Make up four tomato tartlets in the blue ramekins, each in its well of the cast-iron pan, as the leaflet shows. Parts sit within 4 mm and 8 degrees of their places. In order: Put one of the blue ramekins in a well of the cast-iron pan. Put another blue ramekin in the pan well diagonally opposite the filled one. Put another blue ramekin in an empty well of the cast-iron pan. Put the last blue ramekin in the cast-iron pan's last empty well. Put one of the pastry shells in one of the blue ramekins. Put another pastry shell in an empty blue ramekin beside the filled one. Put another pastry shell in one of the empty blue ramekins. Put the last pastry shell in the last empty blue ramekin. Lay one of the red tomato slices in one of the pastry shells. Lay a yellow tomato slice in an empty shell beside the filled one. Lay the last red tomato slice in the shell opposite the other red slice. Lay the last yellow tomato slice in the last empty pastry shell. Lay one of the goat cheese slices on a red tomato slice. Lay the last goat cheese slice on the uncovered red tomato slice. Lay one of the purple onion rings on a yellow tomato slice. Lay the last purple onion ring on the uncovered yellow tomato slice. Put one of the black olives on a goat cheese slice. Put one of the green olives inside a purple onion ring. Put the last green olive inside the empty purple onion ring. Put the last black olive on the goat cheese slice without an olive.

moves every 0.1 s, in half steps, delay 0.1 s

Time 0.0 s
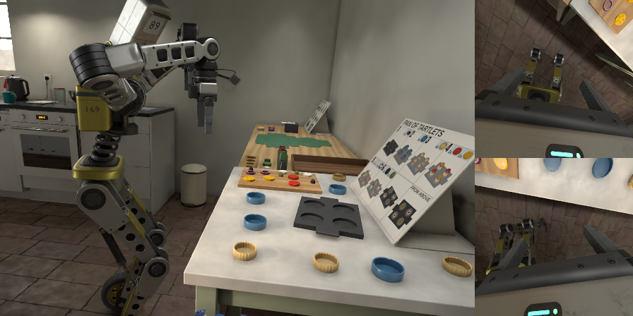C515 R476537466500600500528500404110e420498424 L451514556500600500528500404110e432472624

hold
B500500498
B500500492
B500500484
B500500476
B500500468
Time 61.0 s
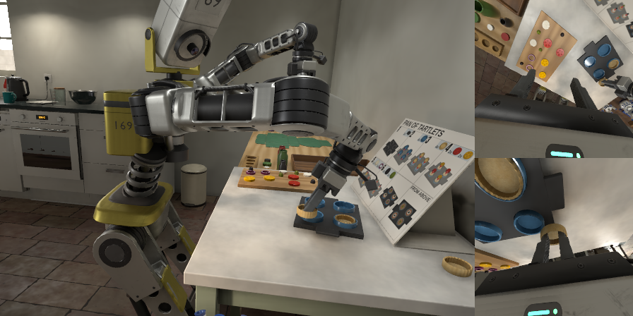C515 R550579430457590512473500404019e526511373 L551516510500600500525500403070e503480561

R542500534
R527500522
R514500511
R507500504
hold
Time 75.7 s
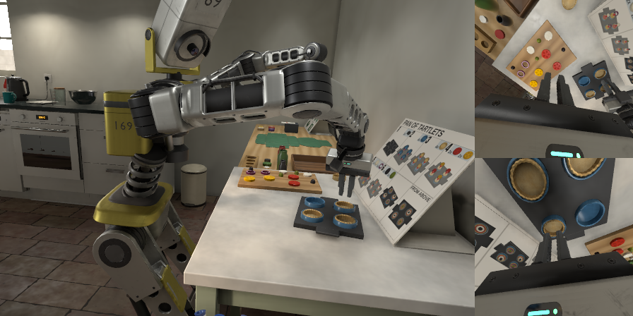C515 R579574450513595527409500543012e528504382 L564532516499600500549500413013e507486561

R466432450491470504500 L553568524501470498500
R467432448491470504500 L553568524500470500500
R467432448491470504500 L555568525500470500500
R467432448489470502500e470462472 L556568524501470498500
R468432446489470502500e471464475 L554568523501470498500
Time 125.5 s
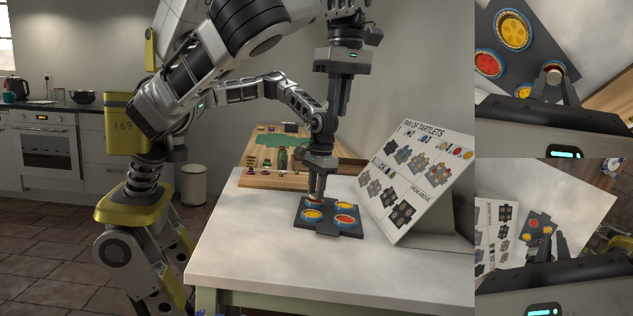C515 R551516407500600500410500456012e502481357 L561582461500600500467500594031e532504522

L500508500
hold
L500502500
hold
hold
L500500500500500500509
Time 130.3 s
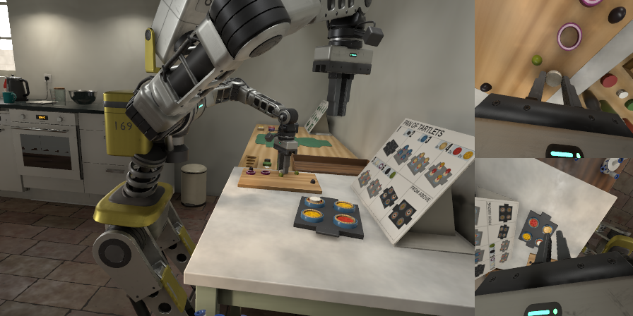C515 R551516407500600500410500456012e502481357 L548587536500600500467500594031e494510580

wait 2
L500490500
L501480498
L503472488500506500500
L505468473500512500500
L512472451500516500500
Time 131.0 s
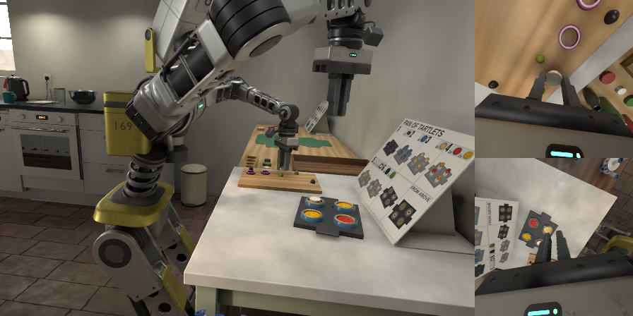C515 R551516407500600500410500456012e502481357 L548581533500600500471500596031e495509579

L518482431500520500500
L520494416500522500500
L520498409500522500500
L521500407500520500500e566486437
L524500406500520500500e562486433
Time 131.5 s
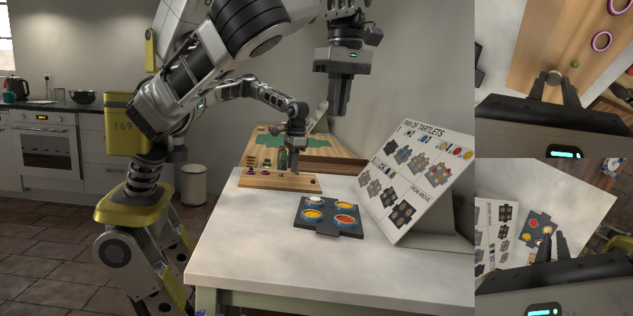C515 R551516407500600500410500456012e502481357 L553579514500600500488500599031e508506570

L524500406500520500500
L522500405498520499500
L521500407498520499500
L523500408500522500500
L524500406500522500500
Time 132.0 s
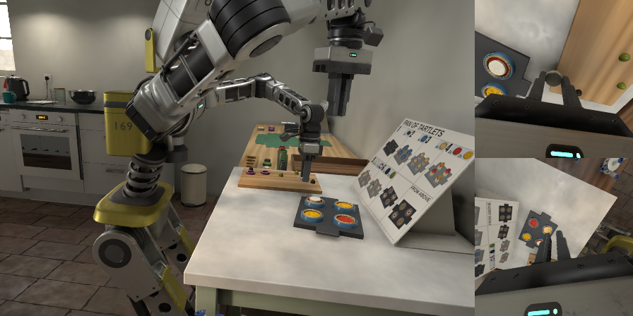C515 R551516407500600500410500456012e502481357 L559579488500600500507500600031e523505550

L522500405498520499500
L521500407498520499500
L523500408500520500500
L524500406500520500500
L524500406498522499500
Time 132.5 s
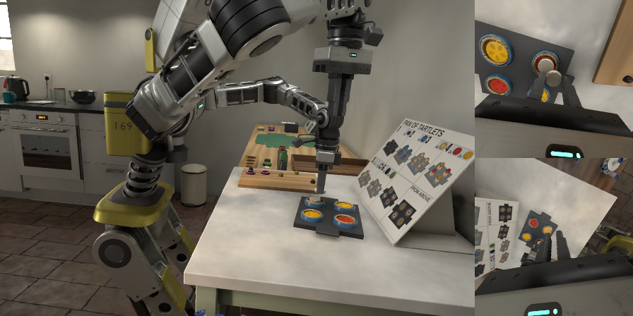C515 R551516407500600500410500456012e502481357 L566579462499600501527500596031e532508526

L521500407499522497500
L522502410499520497500
L520504416498520499500
L521504426498518499500
L515504446501514498500
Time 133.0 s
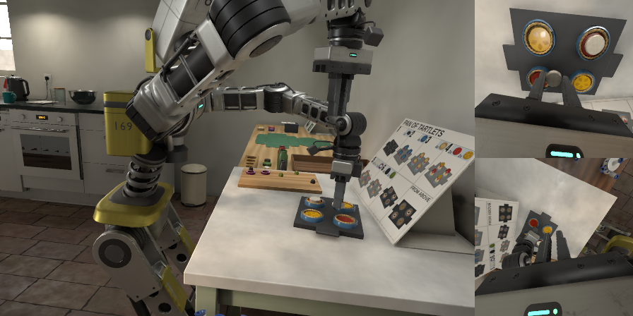C515 R551516407500600500410500456012e502481357 L572580436499600500546501589031e531515494

L509502468501510498500
L505502484
hold
L503500499
hold
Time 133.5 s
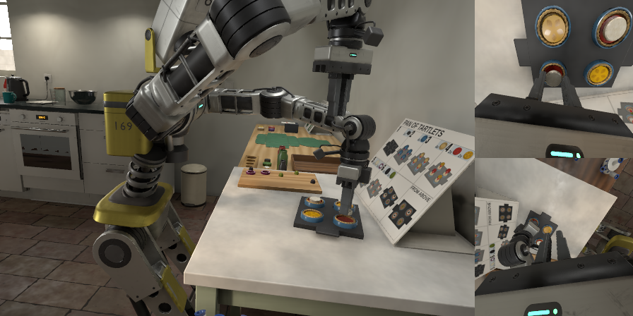C515 R551516407500600500410500456012e502481357 L573580431500600500550500586031e528517487

hold
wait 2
L501508498
L503516499
L503518499
L501514498
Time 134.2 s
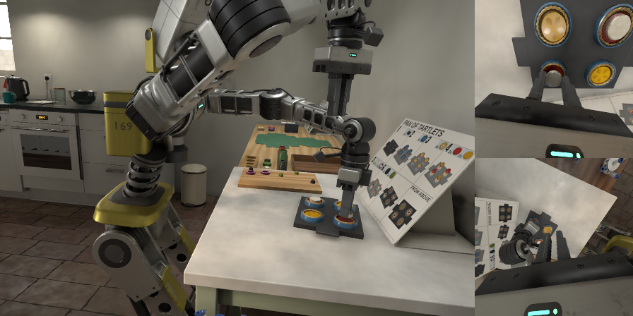C515 R551516407500600500410500456012e502481357 L573582431500600500550500586031e528518486

L501510498
L500506500
L500504500
hold
L500502500
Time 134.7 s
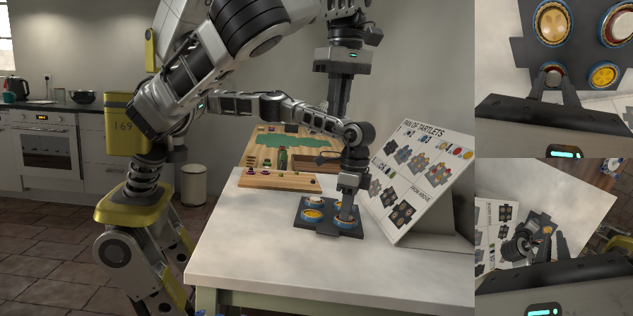C515 R551516407500600500410500456012e502481357 L573584431500600500550500586031e528519486

hold
hold
hold
L500500500500500500509
hold
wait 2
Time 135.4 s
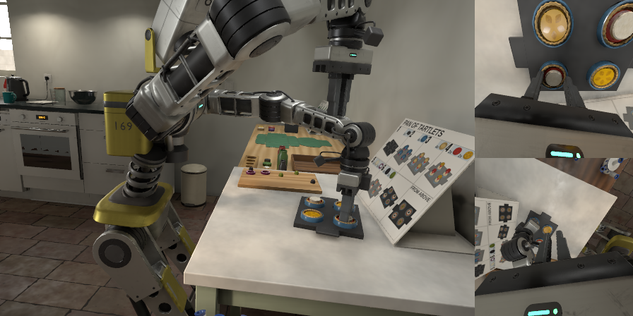C515 R551516407500600500410500456012e502481357 L573584431500600500550500586040e528520486

L500494500
L500486500
L497480508
L489478524
L482482543500500500510
L475490562
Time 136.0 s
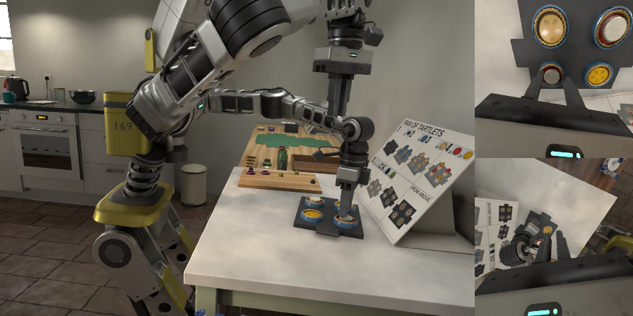C515 R551516407500600500410500456012e502481357 L572581433500600500550500586040e529516490

L466496576e516470602
L463498585e507466604
L462500587
L462502590
L462500590
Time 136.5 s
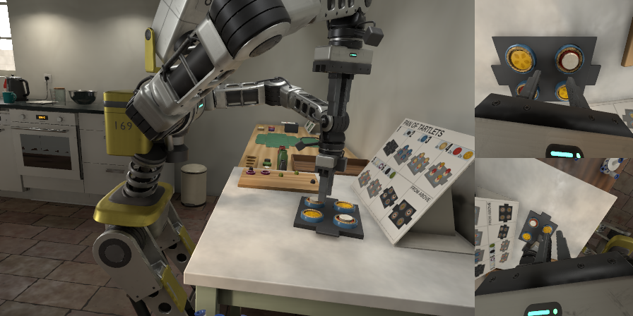C515 R551516407500600500410500456012e502481357 L564579454501600500550500586050e533508517

L462500590
L463500588
L463502588
L463500588
L462500590
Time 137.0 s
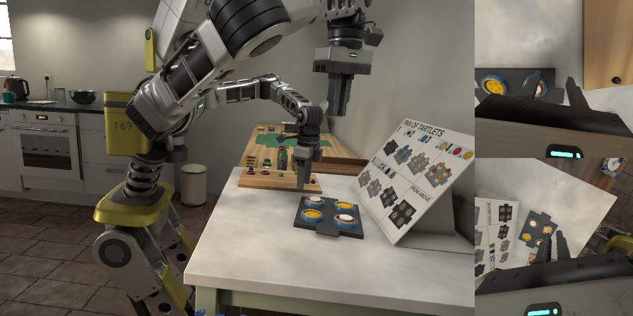C515 R551516407500600500410500456012e502481357 L552579480500600500550500586050e525505547

L463502588
L462500587
L462500587e440496573
L463500588
L463500588
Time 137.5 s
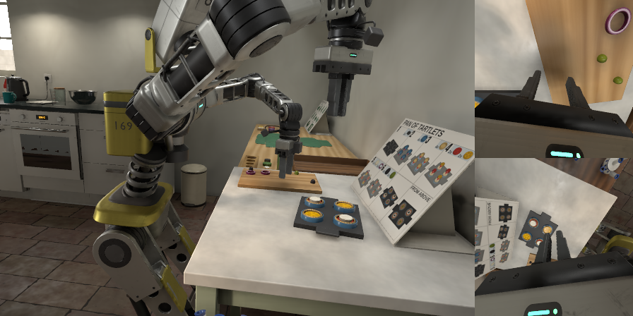C515 R551516407500600500410500456012e502481357 L543579502500600500550500586050e513505564

L462500590
L463500585
L466500580
L471502564
L481502545
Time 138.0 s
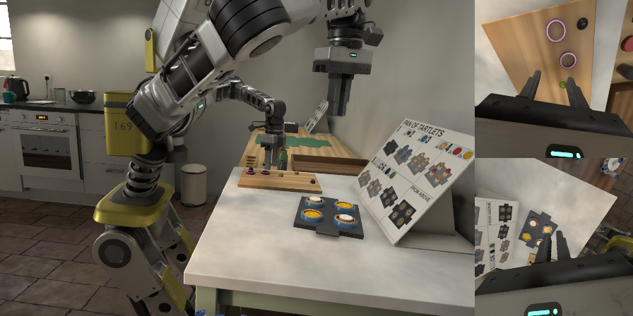C515 R551516407500600500410500456012e502481357 L533579525500600500550500586050e490510582

L490500527
L494500513500500500500
L498500506
hold
hold
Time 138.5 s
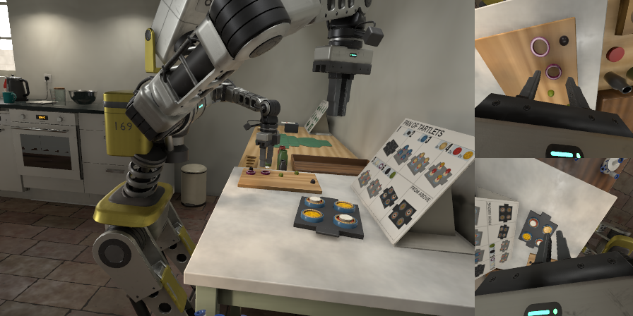C515 R551516407500600500410500456012e502481357 L530579532500600500550500586050e482513585

hold
L500514500
L500526500
L500528500
L498524499
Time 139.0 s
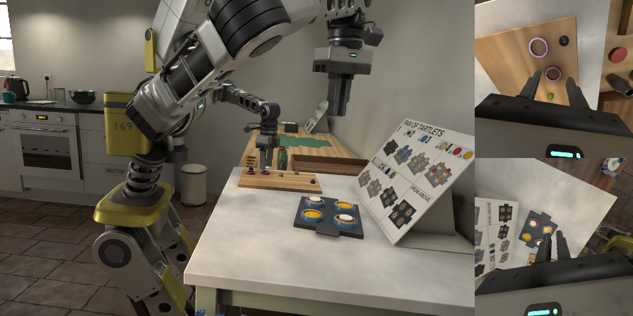C515 R551516407500600500410500456012e502481357 L530583532500600500550500586050e483513585

L500518500
L500512500
L500506500
L500504500e504492498
Le504492498
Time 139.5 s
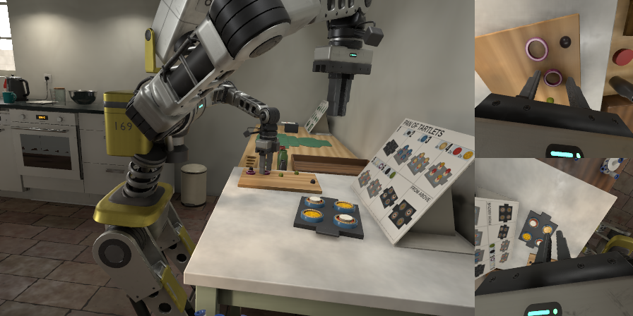C515 R551516407500600500410500456012e502481357 L530587532500600500550500586050e484514585

hold
L500500500
L500498500500500500483
hold
L500500500
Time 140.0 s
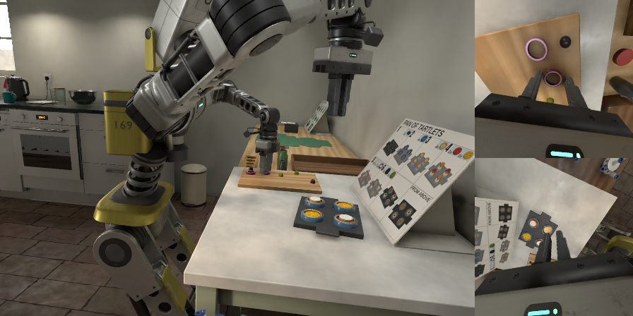C515 R551516407500600500410500456012e502481357 L530587532500600500550500586036e484513585

hold
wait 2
L500492500
L501482498
L506470490
L515466476
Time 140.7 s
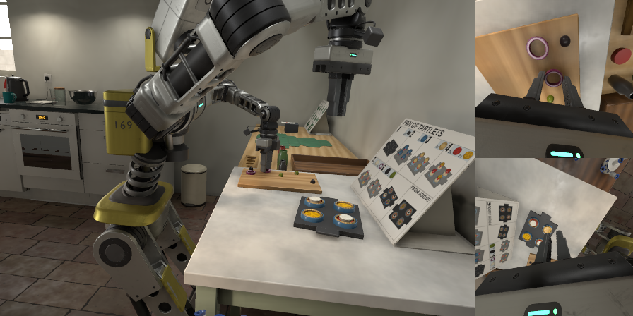C515 R551516407500600500410500456012e502481357 L530584532500600500550500586036e484513585

L528474456
L541484439
L550494425
L555498417e591478435
L556500412e587478427
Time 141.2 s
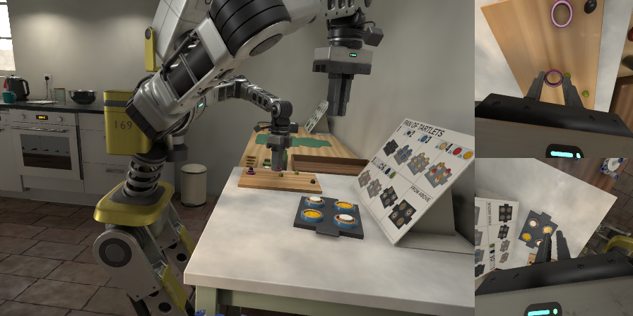C515 R551516407500600500410500456012e502481357 L542579514500600500550500586036e504507573

L557500413
L557500413
L557500413
L557500413
L557500413
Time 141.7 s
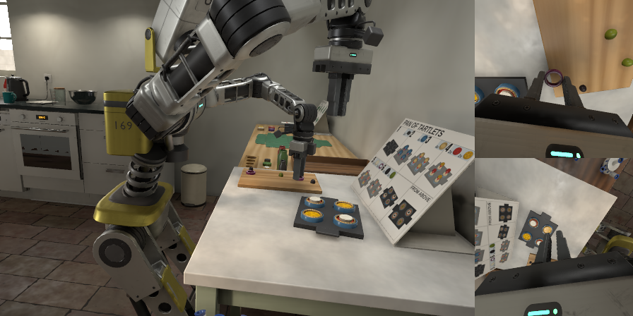C515 R551516407500600500410500456012e502481357 L556579493499600500550500586036e520505555

L557500413
L557500413
L557500413
L556502415
L550504425
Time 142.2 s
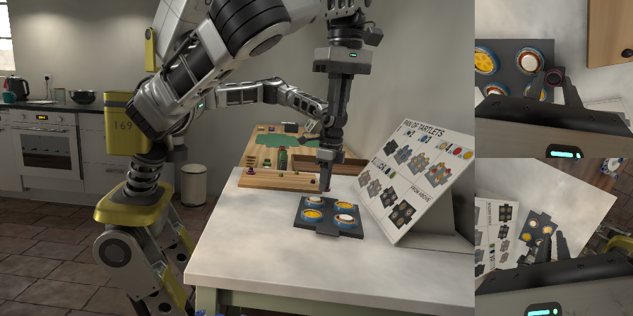C515 R551516407500600500410500456012e502481357 L573579466499600500550500586036e532510524

L544504438
L532502457
L522502473
L513502487
hold
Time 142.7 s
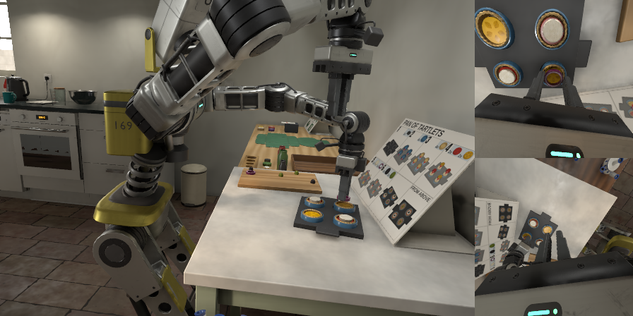C515 R551516407500600500410500456012e502481357 L580580455499600500550500586036e533514509

hold
L502500501
hold
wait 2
L502508501
L503516499
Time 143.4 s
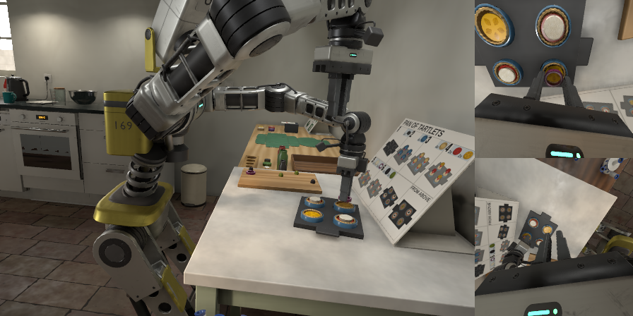C515 R551516407500600500410500456012e502481357 L580580455500600500550500586036e533514508

L503518499
L502514501
L500510500
L500506500
L500504500
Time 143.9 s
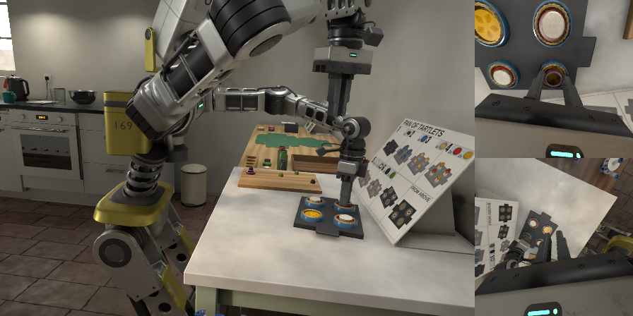C515 R551516407500600500410500456012e502481357 L581584455500600500550500586036e533516508

hold
hold
hold
L500500500500500500508
hold
hold
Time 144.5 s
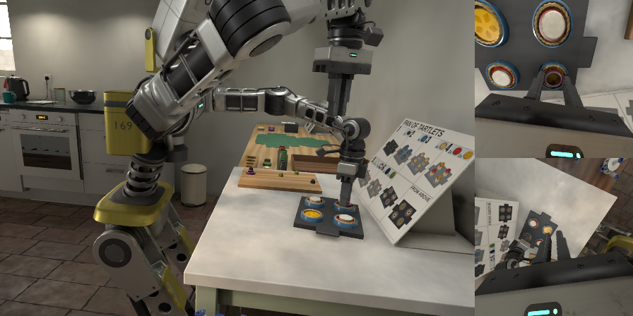C515 R551516407500600500410500456012e502481357 L581584455500600500550500586037e533516507

hold
L500494500
L500486500
L494480506502496501500
L483478520502488504500
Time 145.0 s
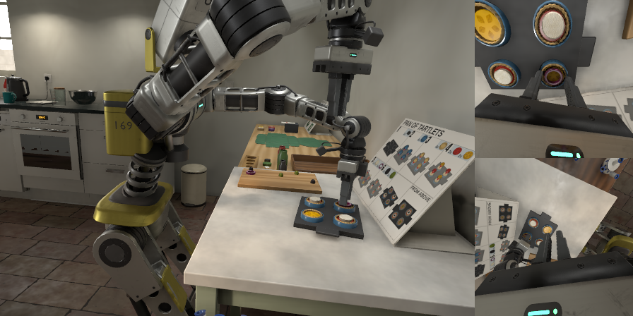C515 R551516407500600500410500456012e502481357 L580582455500600501549500587044e533515508

L470482536501480506506
L456490550503476507500e497470564
L446498563504474509500
L440500569502474511500
L438500572502472511500
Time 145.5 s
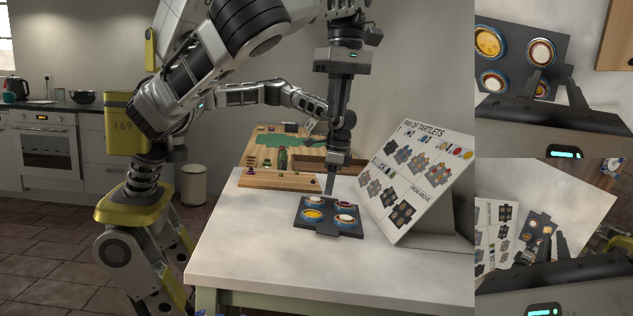C515 R551516407500600500410500456012e502481357 L570579468494600502532500595050e533509521

L436500571504472509500
L435500573504474509500
L437500574501474510500
L437500574500472512500
L438500572501472510500
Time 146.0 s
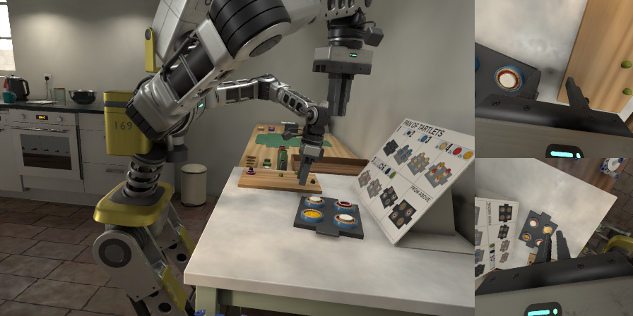C515 R551516407500600500410500456012e502481357 L553579487485599501507500600050e526506544

L438500572501474510500
L438500572500474512500
L438500572498472511500
L437500574499472509500
L437500574499474509500e425508566
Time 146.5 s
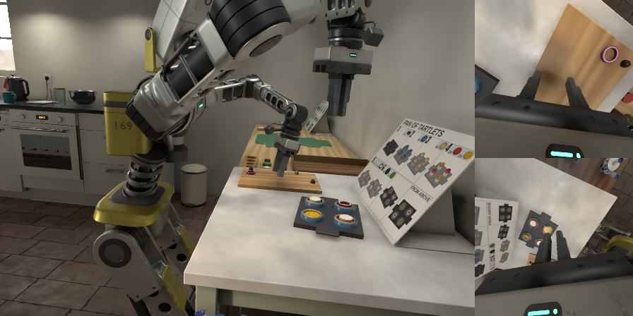C515 R551516407500600500410500456012e502481357 L536579507477597495480501598050e512506566

L438500572498474511500e418510562
L440500569498474511500
L442500565498474511500
L451500554497476508500
L466500538497484505500
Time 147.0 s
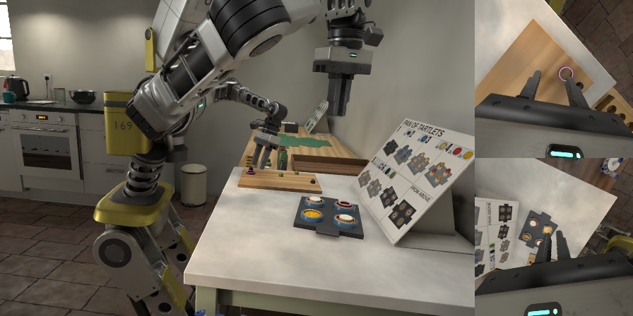C515 R551516407500600500410500456012e502481357 L518579527471595485455500589050e484512585

L481500523500490504500
L491500511
hold
L499500502500500500500
hold
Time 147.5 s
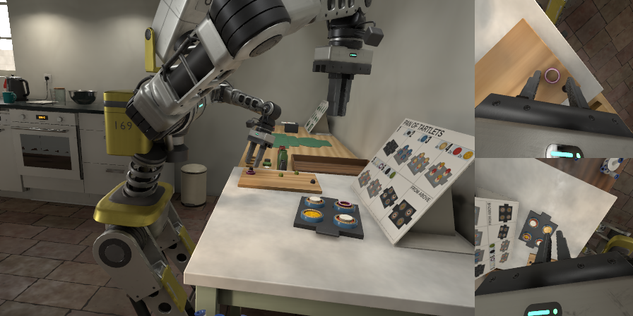C515 R551516407500600500410500456012e502481357 L515579530470594483451500587050e479514586

hold
hold
L501514498
L501528498
L501530498
L501524498
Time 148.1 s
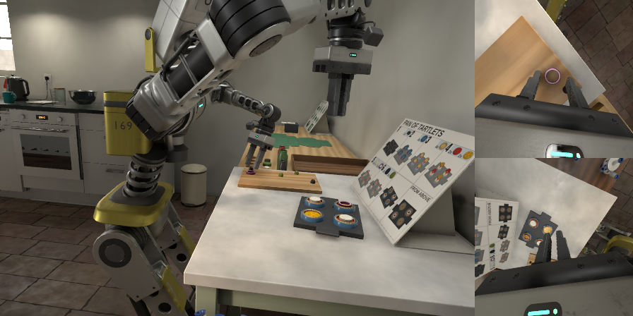C515 R551516407500600500410500456012e502481357 L515583530470594483451500587050e480515586

L500518500
L500512500
L500506500
hold
hold
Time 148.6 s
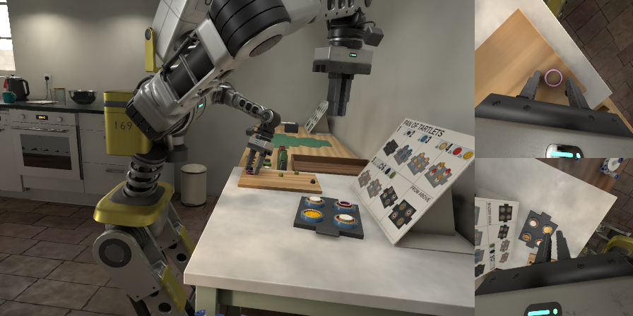C515 R551516407500600500410500456012e502481357 L515586530470594483451500587050e481515586

L500500500500500500484
hold
hold
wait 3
L500492500
L501482498
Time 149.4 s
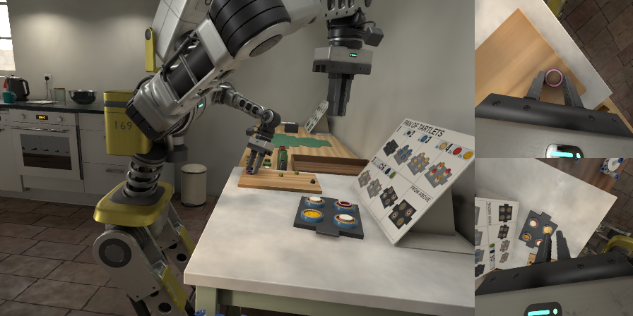C515 R551516407500600500410500456012e502481357 L516586530470594483451500587036e481515586

L505472489
L509468475
L518474452
L527484432e569468470
L534494417
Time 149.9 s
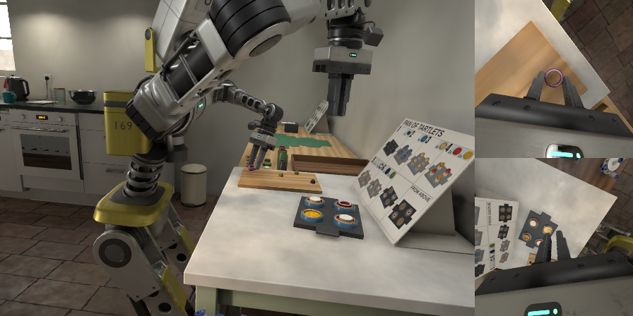C515 R551516407500600500410500456012e502481357 L518580524470594483451500587036e485513584

L538496410
L537500408
L537500408
L537500408
L537500408
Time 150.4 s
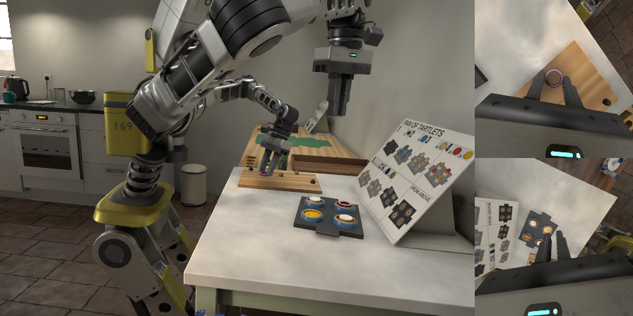C515 R551516407500600500410500456012e502481357 L527579500470594484451499587036e509507569

L538500406
L538500406e555496417
L537500408
L537500408
L537500408
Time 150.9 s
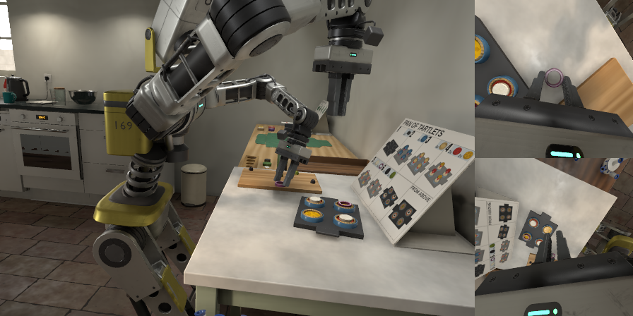C515 R551516407500600500410500456012e502481357 L539579472470594484451499587036e527507541

L537500408
L539502409
L538502410
L534502417
L528504430
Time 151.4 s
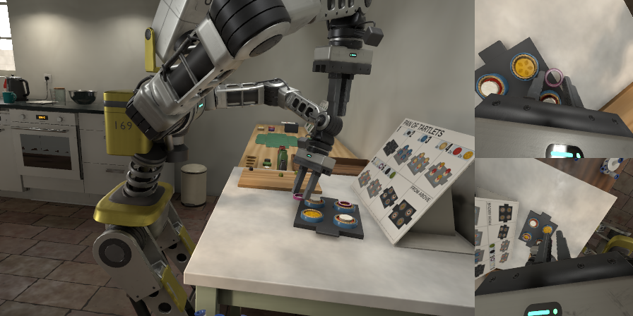C515 R551516407500600500410500456012e502481357 L548579449470594483451500587036e533510521

L522504450
L515502469
L507502485
L503500495
L503500499
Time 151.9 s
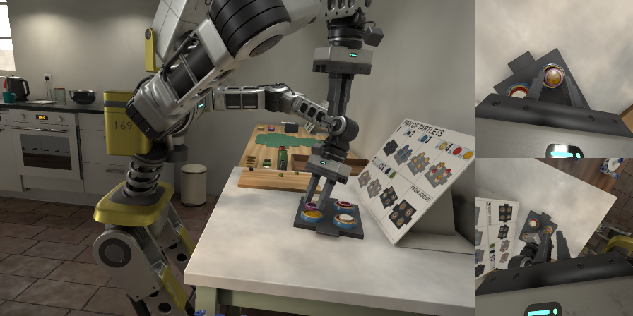C515 R551516407500600500410500456012e502481357 L553580437470594483451500587036e533514507

hold
hold
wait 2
L502506501
L503514502
L502516504
